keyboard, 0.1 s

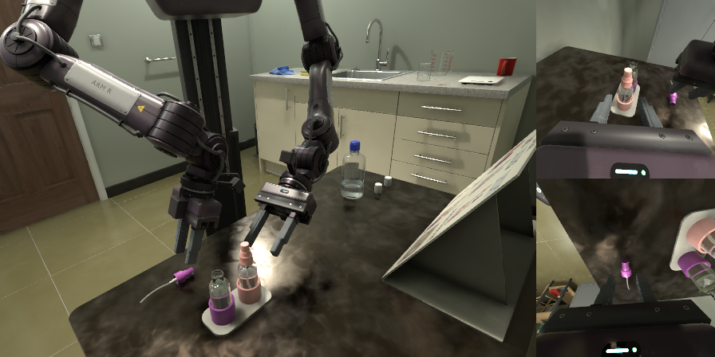R -185 376 488, -28 93 -25, 66 -1 -75, 38. L -30 347 465, -49 46 -74, -83 0 55, 48. Base. Camera 436, -2 42 91, 100 6 0

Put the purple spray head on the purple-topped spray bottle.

R> a1 f5 s2 z4
